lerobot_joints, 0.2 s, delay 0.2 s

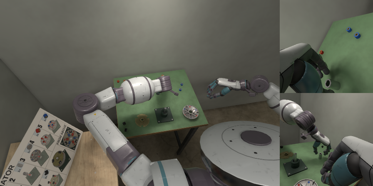R joints 51 76 -21 126 108 -46 -3, 565 -222 185, -8 50 -86, 75 60 28, 0, tips 21 50 153, 30 65 155, 6 63 154. L joints 114 38 -98 112 44 -69 52, 744 50 59, 13 25 -96, -89 46 0, 42, tips 22 -27 154, 30 -89 155, 6 -90 155. Torso joints 426. Base. Camera 45 285 1029, 58 -8 -81, -13 -99 0
{"right_j1.pos": 50.7, "right_j2.pos": 76.1, "right_j3.pos": -21.3, "right_j4.pos": 126.0, "right_j5.pos": 108.1, "right_j6.pos": -45.8, "right_j7.pos": -2.5, "right_grip.pos": 0, "right_thumb_x.pos": 20.7, "right_thumb_y.pos": 50.4, "right_thumb_z.pos": 152.7, "right_index_x.pos": 30.1, "right_index_y.pos": 64.9, "right_index_z.pos": 154.6, "right_middle_x.pos": 5.5, "right_middle_y.pos": 63.5, "right_middle_z.pos": 154.2, "left_j1.pos": 114.5, "left_j2.pos": 38.0, "left_j3.pos": -98.0, "left_j4.pos": 112.0, "left_j5.pos": 44.0, "left_j6.pos": -69.1, "left_j7.pos": 52.1, "left_grip.pos": 35, "left_thumb_x.pos": 21.6, "left_thumb_y.pos": -27.0, "left_thumb_z.pos": 153.5, "left_index_x.pos": 29.7, "left_index_y.pos": -89.1, "left_index_z.pos": 154.9, "left_middle_x.pos": 5.6, "left_middle_y.pos": -89.6, "left_middle_z.pos": 154.5, "t1.pos": 426.4, "forward.pos": 0.0, "left.pos": 0.0, "turn_left.pos": 0.0}

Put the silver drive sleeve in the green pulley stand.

{"right_j1.pos": 50.6, "right_j2.pos": 76.1, "right_j3.pos": -21.4, "right_j4.pos": 125.9, "right_j5.pos": 108.0, "right_j6.pos": -45.7, "right_j7.pos": -2.6, "right_grip.pos": 0, "right_thumb_x.pos": 21.6, "right_thumb_y.pos": 52.5, "right_thumb_z.pos": 152.3, "right_index_x.pos": 29.9, "right_index_y.pos": 62.1, "right_index_z.pos": 153.7, "right_middle_x.pos": 6.0, "right_middle_y.pos": 62.8, "right_middle_z.pos": 153.7, "left_j1.pos": 113.3, "left_j2.pos": 37.9, "left_j3.pos": -98.8, "left_j4.pos": 111.6, "left_j5.pos": 42.3, "left_j6.pos": -68.3, "left_j7.pos": 52.9, "left_grip.pos": 35, "left_thumb_x.pos": 21.7, "left_thumb_y.pos": -27.1, "left_thumb_z.pos": 153.5, "left_index_x.pos": 29.7, "left_index_y.pos": -89.1, "left_index_z.pos": 155.0, "left_middle_x.pos": 5.8, "left_middle_y.pos": -90.1, "left_middle_z.pos": 154.5, "t1.pos": 427.2, "forward.pos": 0.0, "left.pos": 0.1, "turn_left.pos": 0.0}
